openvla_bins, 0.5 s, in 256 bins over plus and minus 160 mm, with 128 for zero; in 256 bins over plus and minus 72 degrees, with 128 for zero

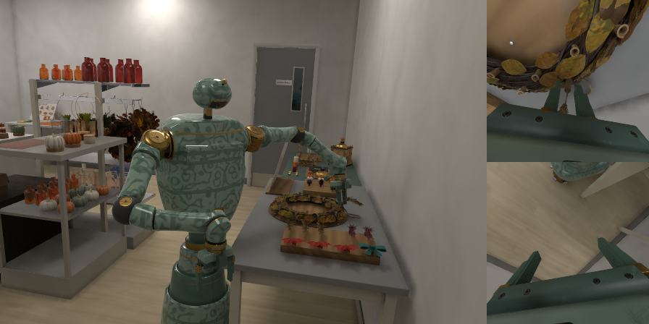R -95 403 1184, -4 98 21, 79 -10 60, 110. L 532 218 1906, 9 100 0, 87 -7 49, 26. Base. Camera 683, 4 -98 -22

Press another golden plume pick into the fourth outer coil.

128 128 128 128 128 128 255 112 78 96 127 134 129 60 128 128 128
